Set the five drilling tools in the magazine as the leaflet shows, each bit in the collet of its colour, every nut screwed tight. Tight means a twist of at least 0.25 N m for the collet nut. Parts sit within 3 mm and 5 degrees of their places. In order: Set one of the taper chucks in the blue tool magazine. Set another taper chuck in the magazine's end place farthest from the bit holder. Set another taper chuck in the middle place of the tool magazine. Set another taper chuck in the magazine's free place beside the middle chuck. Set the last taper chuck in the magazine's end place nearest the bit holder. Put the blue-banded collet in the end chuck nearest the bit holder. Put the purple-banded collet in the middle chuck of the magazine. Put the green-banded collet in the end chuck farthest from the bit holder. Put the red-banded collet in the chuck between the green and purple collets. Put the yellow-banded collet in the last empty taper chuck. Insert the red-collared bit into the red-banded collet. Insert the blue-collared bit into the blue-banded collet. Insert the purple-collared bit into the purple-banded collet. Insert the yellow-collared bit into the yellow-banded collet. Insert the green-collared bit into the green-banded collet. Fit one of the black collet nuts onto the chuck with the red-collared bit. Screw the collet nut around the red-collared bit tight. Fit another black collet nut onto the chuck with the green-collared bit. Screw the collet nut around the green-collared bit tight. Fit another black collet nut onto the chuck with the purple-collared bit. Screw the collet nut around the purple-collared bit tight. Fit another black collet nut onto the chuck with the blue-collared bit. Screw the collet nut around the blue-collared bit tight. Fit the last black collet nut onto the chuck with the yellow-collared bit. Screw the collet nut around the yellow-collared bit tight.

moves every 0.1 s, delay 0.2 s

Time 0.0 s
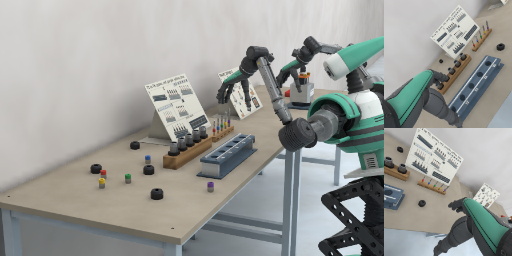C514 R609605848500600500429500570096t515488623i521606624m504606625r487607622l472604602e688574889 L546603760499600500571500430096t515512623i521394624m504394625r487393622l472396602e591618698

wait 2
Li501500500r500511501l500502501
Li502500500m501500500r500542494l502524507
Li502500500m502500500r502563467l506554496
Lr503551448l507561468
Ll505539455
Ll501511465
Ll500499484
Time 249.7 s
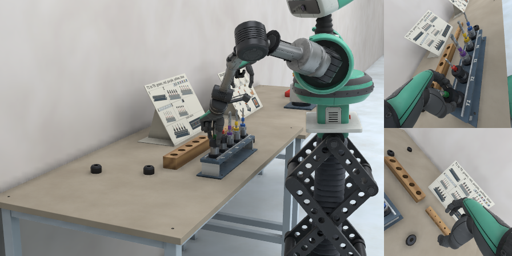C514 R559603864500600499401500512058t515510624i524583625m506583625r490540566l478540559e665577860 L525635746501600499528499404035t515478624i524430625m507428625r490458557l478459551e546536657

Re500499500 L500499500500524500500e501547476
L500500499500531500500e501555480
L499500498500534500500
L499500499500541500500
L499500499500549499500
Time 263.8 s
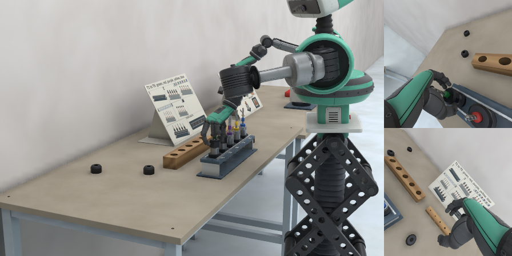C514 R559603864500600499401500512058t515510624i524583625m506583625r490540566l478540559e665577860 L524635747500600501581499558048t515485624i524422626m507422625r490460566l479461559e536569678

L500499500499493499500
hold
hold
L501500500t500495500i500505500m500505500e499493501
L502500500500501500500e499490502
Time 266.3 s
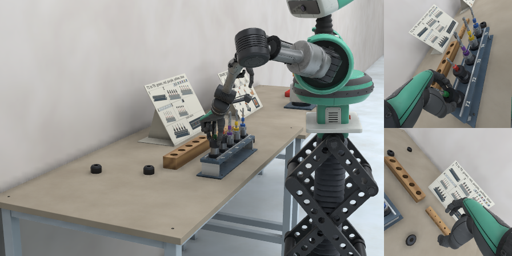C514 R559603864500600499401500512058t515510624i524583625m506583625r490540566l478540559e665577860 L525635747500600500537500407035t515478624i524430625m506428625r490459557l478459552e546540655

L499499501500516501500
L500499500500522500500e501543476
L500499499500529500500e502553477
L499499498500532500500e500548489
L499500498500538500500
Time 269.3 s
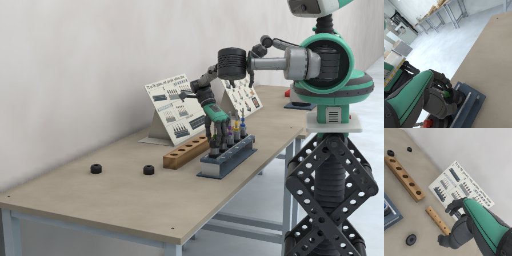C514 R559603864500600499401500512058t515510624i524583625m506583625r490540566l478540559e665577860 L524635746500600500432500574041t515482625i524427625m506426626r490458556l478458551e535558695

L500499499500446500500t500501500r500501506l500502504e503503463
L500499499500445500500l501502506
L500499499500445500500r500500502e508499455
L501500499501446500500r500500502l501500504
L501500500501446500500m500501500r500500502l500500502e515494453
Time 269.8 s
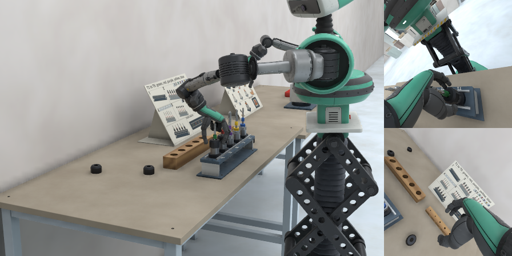C514 R559603864500600499401500511058t515510624i524583625m506583625r490540566l478540559e665577860 L524635746500600499402500482049t515485625i524422625m506421626r490460562l479461557e535561679

L500500500501446500500r500500502
L500499500501446501500r500500502e518486461
L501499500501448501500
L501498501501458501500
L501498501501469500500e507478491
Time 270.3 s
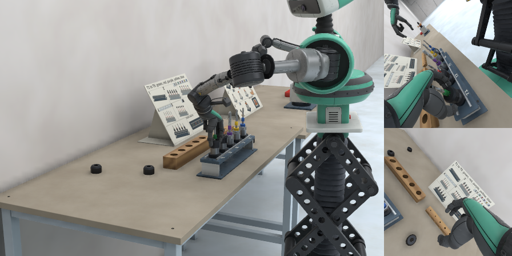C514 R559603864500600499401500511058t515510624i524583625m506583625r490540566l478540559e665577860 L524635746500600499453499412048t515485625i524422625m506422626r490460565l479461559e543557656

L501499501501475500500
L500500501501476500500
L501499500500476500500e501484504
L502500500500477499500e502502496
Re501498500 L501500500500476500500e504520488
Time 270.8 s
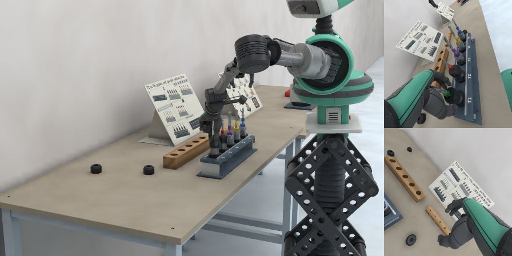C514 R559603864500600499401500512058t515510624i524583625m506583625r490540566l478540559e665577860 L524635747500600500516500401048t515485625i524422625m506422626r490460566l479461559e546545653

L500501499500476500500e505531487
L499500500500473500500e504533490
L499500500499462500500
L499501500499451501500
L499499501500447501500
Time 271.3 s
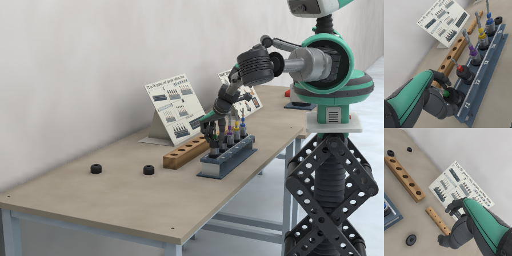C514 R559603864500600499401500512058t515510624i524583625m506583625r490540566l478540559e665577860 L525635747501600500560499420048t515485625i524422625m506422626r490460566l479461559e548555648

L500499501500446501500
L500500501499446500500e479515546
L499501501498446500500e480510552
L499500500498446500500
L501501500498446500500e489509547
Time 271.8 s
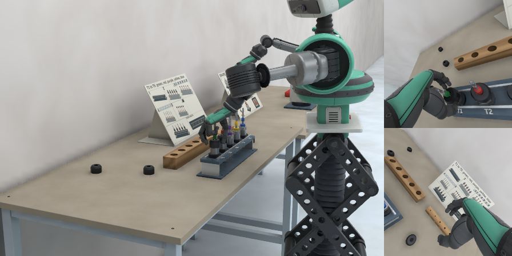C514 R559603864500600499401500512058t515510624i524583625m506583625r490540566l478540559e665577860 L524635747500600502600500506048t515485625i524422625m506422626r490460566l479461559e541566661

L502501500498446499500e490492547
L500499500498451499500e492481541
L500498500499470500500e496485525
L501499500499489500500
hold
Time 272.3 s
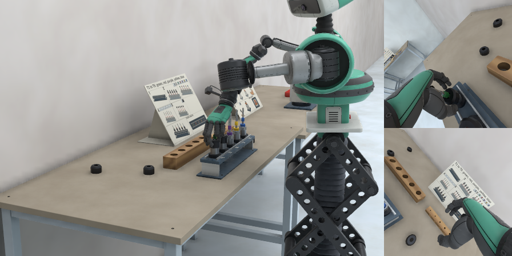C514 R559603864500600499401500512058t515510624i524583625m506583625r490540566l478540559e665576860 L524635747500600501560500580048t515485625i524422625m506422626r490460566l479461559e535566685

hold
L500500500500501499500t500496500i499504500m500504500
L500501500t500495500i499505500m500506500e499492502
Lt500495500i500505500m500506500e499490503
L500500500500501500500t500499500i500505500m500506500
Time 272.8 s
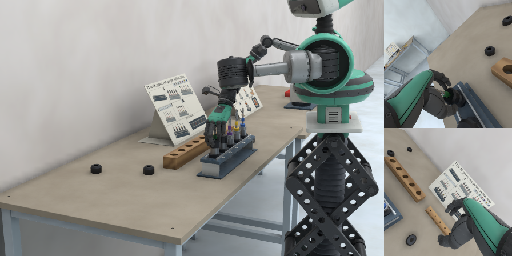C514 R559603864500600499401500511058t515510624i524583625m506583625r490540566l478540559e665576860 L524635747500600500552500585044t515483625i524424625m506424626r490460566l479461559e535564687

Lt500501500i500505500m500501500
L500500500500504500500i500505500m500501499e500495500
L500500500500523500500t500499500i500501500m500502499e500487491
L500499501500544500500t500488498i500503499m500507498r500500499l500500499
L501499500501553500500t501479496i499509498m500511497r500500497l501500497
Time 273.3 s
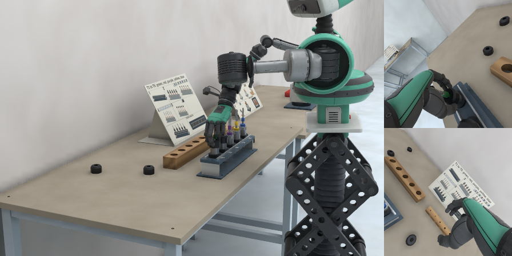C514 R559603864500600499401500511058t515510624i524583625m506583625r490540566l478540559e665577860 L524635746500600500554500584039t515483625i524430626m506428626r490460566l479461559e535561688

L501499500501555500500t501472492i498513496m499514495
L501499500501555500500t501474493r500500497l501499497
L501499500500555500500t500473492i498513496m500514495r500500497l501500497e515486453
Re499501500 L501499500501555500500t500474493l500500498
L501499499501556500500r500500497l500500498
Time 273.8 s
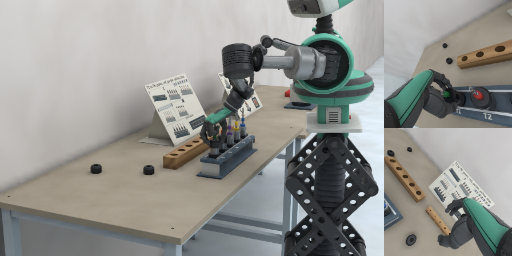C514 R559603864500600499401500511058t515510624i524583625m506583625r490540566l478540559e665577860 L524636747500600500600500497035t517480624i524430625m505430625r490460562l479461556e537553671

L502499499501556500500e518486468
Re499500500 L502499499501553500500t499474493r500499497l500499498
L501498499502538500500
L500498500502522499500
L500498500501515499500m500515495r499499498l500499499
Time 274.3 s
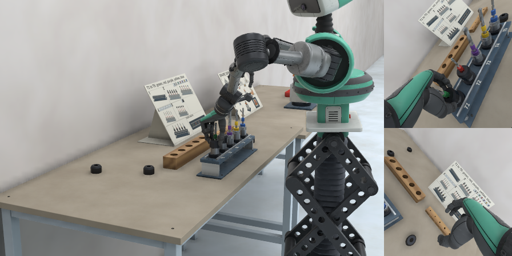C514 R559603864500600499401501512058t515510624i524583625m506583625r490540566l478540559e665576860 L525636747499600499552500415035t516479624i524430625m506430625r491459558l479460553e546544654

L500498500500513500500t500477495i499512498m500513496
L500498500500513500500t499482496i499510498m500511497r499499499l500499499e499479516
L499498499500513500500r500498499l500499499e499492509
L499498500500513501500m500512496
L500499500500514501500t500480495
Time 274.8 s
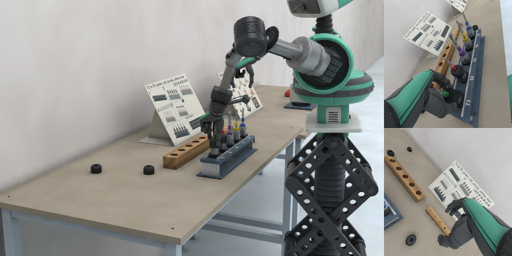C514 R559603864500600499401500512058t515510624i524583625m506583625r490540566l478540559e665577860 L525636747500600500529500404035t515480625i525430625m506429626r490458556l478459551e545533661

L500499500500521500500t500481496i498509498e501551471
L499499498500529500500t500479495i498509498e503557473
L499499497500532500500t500476494i498510497m500512495e501548488
L500500498500539500500t500474493i498512497m500514495
L499500498499548500500t500473493i498513497
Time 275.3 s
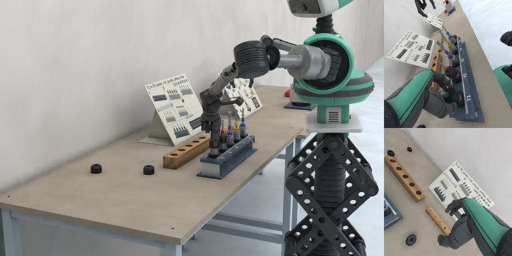C514 R559603864500600499401500512058t515510624i524583625m506583625r490540566l478540559e665577860 L525636747500600500488500401035t516480625i524431625m506430626r490457556l478458551e546549653

L499500499499554500500m500515495
L499500499500555499500t500474493e482511542
L499500499500555499500
L498500499499556500500e486503549
L498500499499556501500
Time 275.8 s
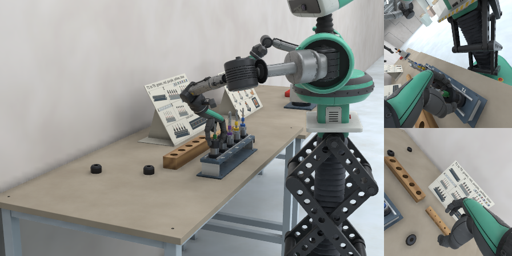C514 R559603864500600499401500512058t515510624i524583625m506583625r490540566l478540559e665577860 L525635747500600501420500440035t516479625i524430626m506429626r490457556l478458551e540562664

L498499500499556501500e492493548
L498500500499556501500
L498499500499556501500e498490536
L499499501499542501500
L499499501498520501500
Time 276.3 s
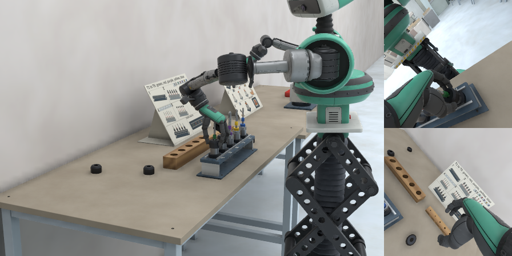C514 R559603864500600499401500511058t515510624i524583625m506583625r490540566l478540559e665577860 L524636746501600501412500547035t516479625i524430626m506429626r490457556l478458551e535562688

hold
hold
Lt499482496i498510498m500511496
L499499500500498501500t500495499i500503499m500503499
L499499500500491501500t500501500i500499500m500499500
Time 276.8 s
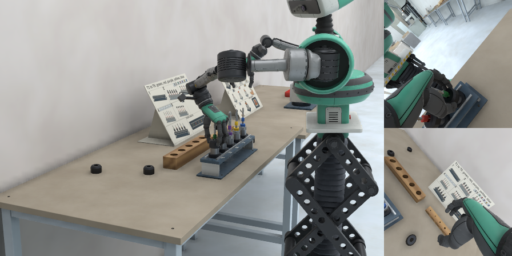C514 R559603864500600499401500511058t515510624i524583625m506583625r490540566l478540559e665577860 L524636746501600500428501569035t516479625i524430626m506429626r490457556l478458551e535560694

L499499500500482501500t500501500i500499500m500499500
L499500500500466501500t501502500i499498500m500499500e500503484
L500500499499452500500t501502500i499498500m500499500
L500500499500446500500t500506500i500494500m500495500r500501502l500501501e503503463
L500500499500445500500t499504500i500494500m500494499r500502504l500502504
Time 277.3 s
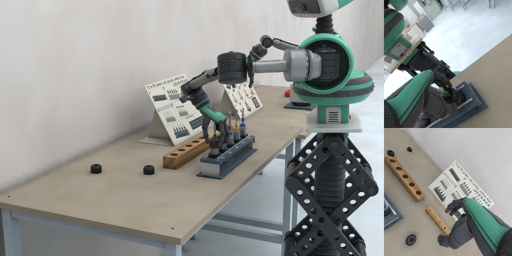C514 R559603864500600499401500511058t515510624i524583625m506583625r490540566l478540559e665577860 L524635747500600500407500538041t516482625i524427626m506426626r490457556l478458551e535561690

L500499499500444500500t499502500i500496500m500496499r500504505l501503504e509498453
L500500499500444500500i499499499m500499499r500502506l501501505
L500499499501444500500t500499500m500501500r500500504e516493452
L501499499501445500500i500501500r500499503l500500503
L501499500501448500500r500500502l500501502e518486463
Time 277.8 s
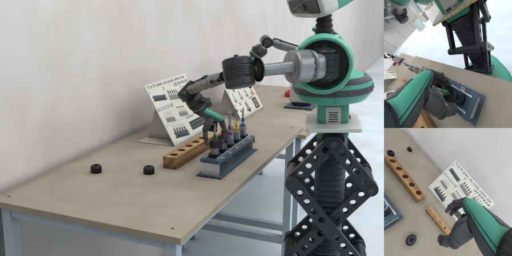C514 R559603864500600499401500512058t515510624i524583625m506583625r490540566l478540559e665577860 L524635747500600499420499441050t515485625i524421625m506421625r490460562l479461556e538561668

L501500500501451500500r500500502l500500502
L500499501501459501500r500500502e510473486
L501499501501469501500
L501499501501475500500e502470505
L501501500500477500500e500474508
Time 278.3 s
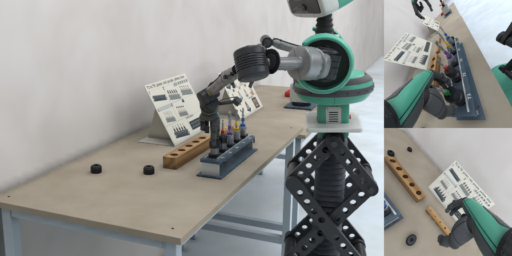C514 R559603864500600499401500511058t515510624i524583625m506583625r490540566l478540559e665577860 L524635747500600499494499400048t515485625i524422626m506421626r490460566l478461559e546552652

L501499500500478500500e501486504
L503500500500476499500e503514490
L501499500500472499500e506531483
L498500498500469500500
L498501499499466500500
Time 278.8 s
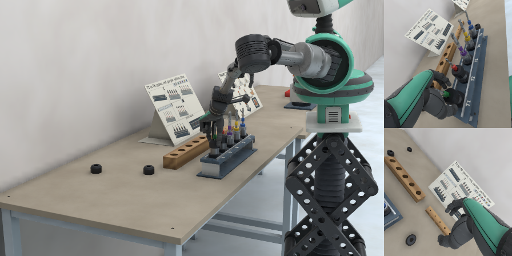C514 R559603864500600499401500511058t515510624i524583625m506583625r490540566l478540559e665577860 L525635747501600500537499407048t515485625i524422626m506422626r490460566l478461559e547545652

L498499501499458501500
L499500501499449501500
L499500501500445501500e481518535
L500500501499444500500
L500501500499444500500e481517549
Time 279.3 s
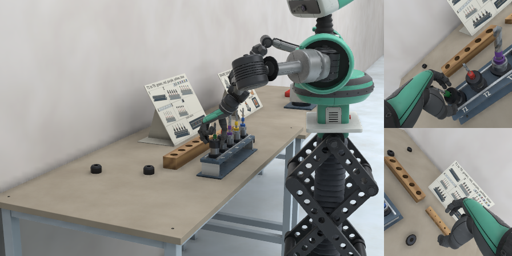C514 R559603864500600499401500512058t515510624i524583625m506583625r490540566l478540559e665577860 L524635747501600500592500460048t515485625i524422626m506422626r490460566l478461559e545559653

L501501500498451500500
L501500500498472500500
hold
L501501499499499500500
hold
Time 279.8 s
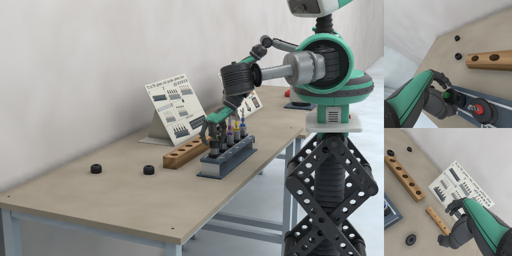C514 R559603864500600499401500512058t515510624i524583625m506583625r490540566l478540559e665577860 L523635747500600501594500534048t515485625i524422626m506422626r490460566l478461559e537567672

L500500500
Lt500496500i500505500m500504500
L501500501t500495500i500506500m500505500
L502500501t500495500i500506500m500505500
L502500500500501500500t500501500i500506500m500505500
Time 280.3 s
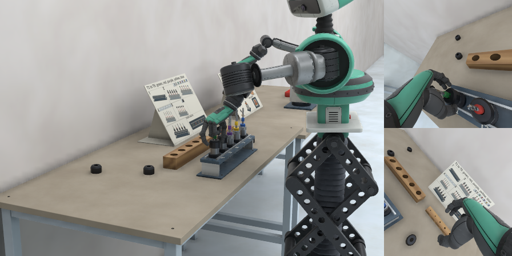C514 R559603864500600499401500512058t515510624i524583625m506583625r490540566l478540559e665577860 L524635747500600500594500535044t515483625i524425626m506424626r490460566l478461559e537567673

Li500502500m500505500
Lt500497499i499503499m500502499
L501500500500504500500t501484497i499508498m500506498r500500498l501500499
L501500501500514500500t502474494i498513497m500511496r500500497l501500497
L501499500500523500500t502475494i498514497e504489482
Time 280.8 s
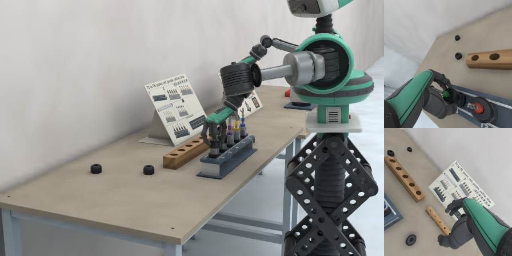C514 R559603864500600499401500512058t515510624i524583625m506583625r490540566l478540559e665577860 L524636747500600500594500533038t515481624i524429626m506428625r490460566l478461559e537567673

L501499500501526500500t501480495i499512497m500510496r500500497
L500499500501527499500r500500497l500500498
L500499500500527499500t501479494i498513496m500511496l500500498
L501499500500527500500t500481495i498511497m500510497r500500497l500499498e509490478
L501499500501527500500t500478495i498512497m500510497l500499498
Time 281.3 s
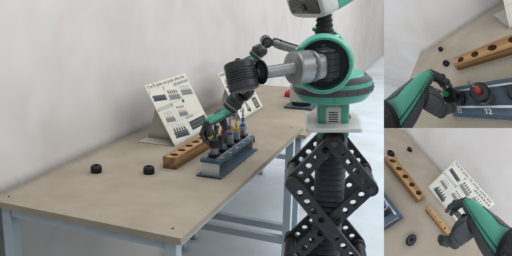C514 R559603864500600499401500511058t515510624i524583625m506583625r490540566l478540559e665577860 L524636747500600500600500491035t516479624i525430625m506429625r490460561l479460555e540563664

L501499500501527500500t500475493i498514496m500512496r500499497l500499498
L501499500501527500500t501472492i498515496m500513496l500499498
L501499500501524500500i498516496l500499498e509491485
L501499500501518500500t500472492r499499498
L501499501500512500500t497472492
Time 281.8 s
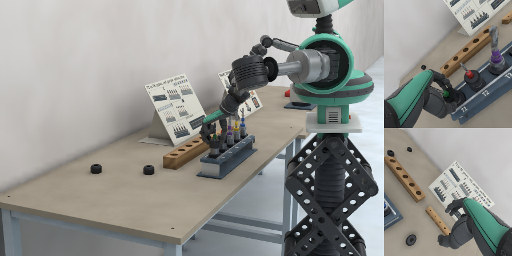C514 R559603864500600499401500511058t515510624i524583625m506583625r490540566l478540559e665577860 L524636747500600500583500445034t518479624i524430625m505429625r490459558l478459552e545559652

L501499501500510500500
L500500500500497500500
hold
Lt496472491r500499500
hold
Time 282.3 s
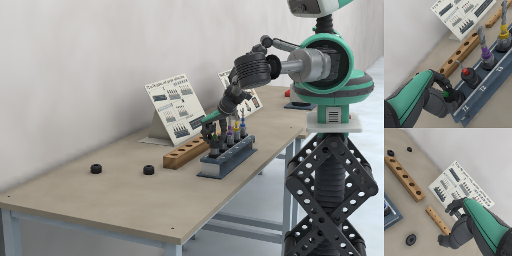C514 R559603864500600499401500512058t515510624i524583625m506583625r490540566l478540559e665577860 L525636747500600500575500434034t518478624i524430625m505429625r490458556l478458551e546557650

hold
L499500499500508500500
L499499499500517500500
L499499499501520500500t495472491i499514496e504489495
L499499499501519500500
L499499499500513500500
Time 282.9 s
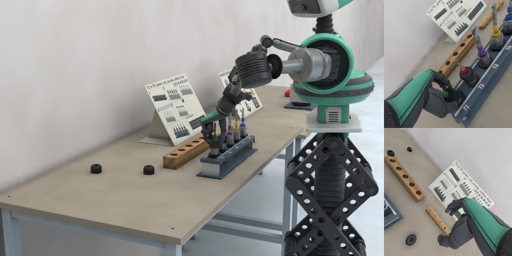C514 R559603864500600499401500511058t515510624i524583625m506583625r490540566l478540559e665577860 L525636747500600500567500426034t519478624i523430625m505429625r490457556l478458551e547557649

Lt491473491i498515496
hold
hold
L499499499500506500500
L499499499500510500500t489473491
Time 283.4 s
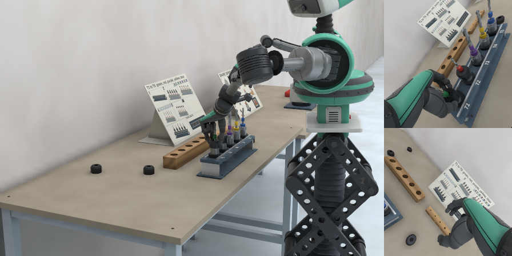C514 R559603864500600499401500512058t515510624i524583625m506583625r490540566l478540559e665577860 L525636747500600500556500417033t520478624i524430625m505430625r490457556l478458551e548554649

L499499499500508501500
L498499499
L497499499500501500500t488473491i498513496m501513495
hold
hold
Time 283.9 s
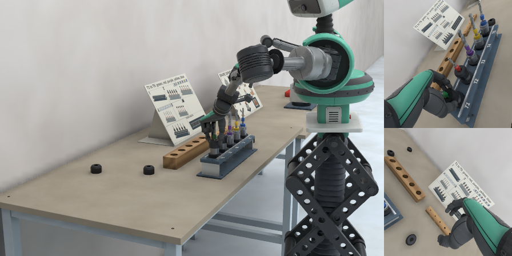C514 R560603864500600499401500512058t515510624i524583625m506583625r490540566l478540559e665577860 L525636747500600500548500412033t519478624i524432625m505429625r490457556l478458551e548552649

L497500499500506500500t487473490
L497499499500510501500
L497499499500508501500e501498498
hold
hold
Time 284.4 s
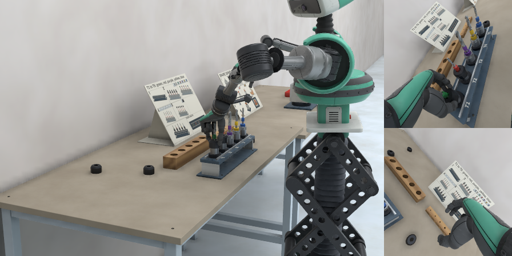C514 R560603864500600499401500512058t515510624i524583625m506583625r490540566l478540559e665577860 L525636747500600500542500409032t519478624i524432625m505429625r490457556l478458551e548551649

Lt486473491i499511497m502514495
L499500500500500500500
hold
hold
Lt493475491i499505499
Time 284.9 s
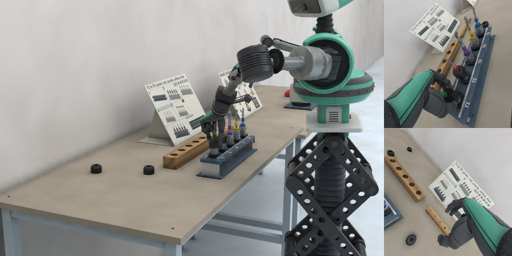C514 R560603864500600499401500511058t515510624i524583625m506583625r490540566l478540559e665577860 L526636747501600501542500409031t515477624i524435624m507428625r490457556l478458551e548552649

hold
Lt497477493i499503499
Lt497489497i499502499m499508498
L494501498t500501500i500501500m500501500
Li500499500m500499500
Lt499501500i500498500m500498500
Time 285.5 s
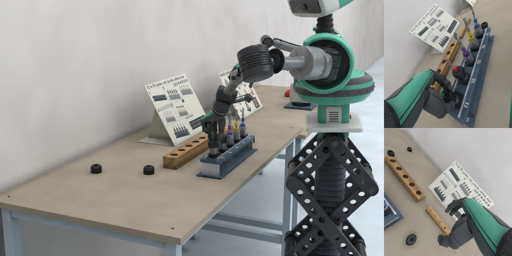C514 R560603864500600499401500512058t515510624i524583625m506583625r490540566l478540559e665577860 L526635747501600500541500409029t512476623i524437624m508427625r490457556l478458551e548552649

L497496498500501500500t498501500i500498500m500498500
L498487499t498502500i500498500m500497500
L499475500t499508500i500488501m500492500r500501504l500500502
L499464501t502511500i499483501m499491500l500501503
L500458501t503508501i499486501m499494500r500503505l501502506
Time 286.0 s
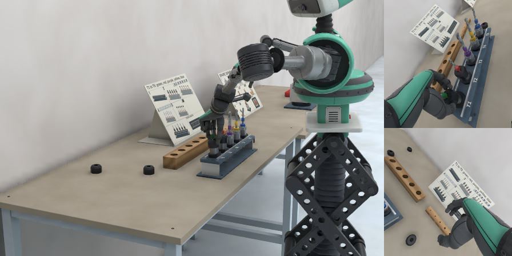C514 R559603864500600499401500511058t515510624i524583625m506583625r490540566l478540559e665577860 L524633747500600500540500408037t512481624i525433624m508424625r490457556l478458551e548550648

L500457501i499494500m499498500r500501505l500501504e508480496
L490466500500498500500t501500500r500501505l500500503
L475478500500495500500r500499503l500500502
L464498500500493500500r500500502
L459517500499492500500
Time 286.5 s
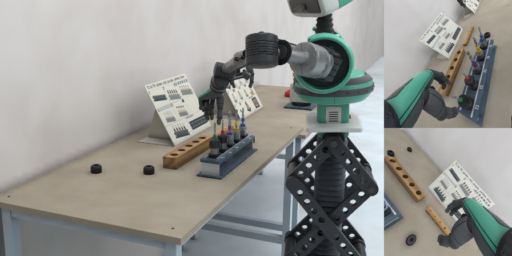C514 R559603864500600499401500511058t515510624i524583625m506583625r490540566l478540559e665577860 L523613747500600500541501409059t514490625i524417625m507416625r490460564l478460557e552542645

L457528499499492500500l501500501e485509518
L457531499500491500500e485508520
L458531499500491501500l500501501
L459531499500492501500l500501501
L459532499500492501500
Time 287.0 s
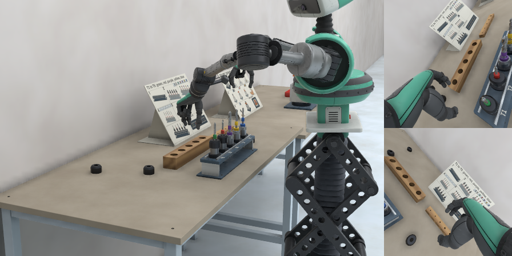C514 R559603864500600499401500512058t515510624i524583625m506583625r490540566l478540559e665577860 L502621747501600500554499416058t514490624i524417625m506416625r490460566l479460559e546544653

L458532499500491501500
L458531499500491501500
L458531499500491502500e488521530
L460531499500492502500
L462531499500492501500
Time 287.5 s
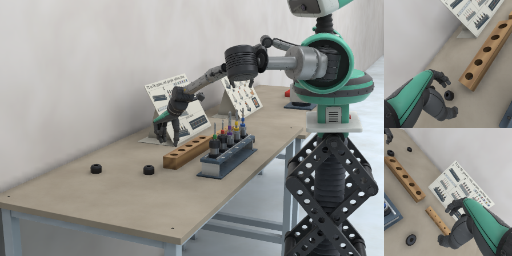C514 R559603864500600499401500512058t515510624i524583625m506583625r490540566l478540559e665577860 L479637748501600500566499425058t514490624i524417625m506416625r490460566l479461560e539555666

L470528499500491501500
L481523500499491502500
L490515500499494502500
L497507500500497501500
hold
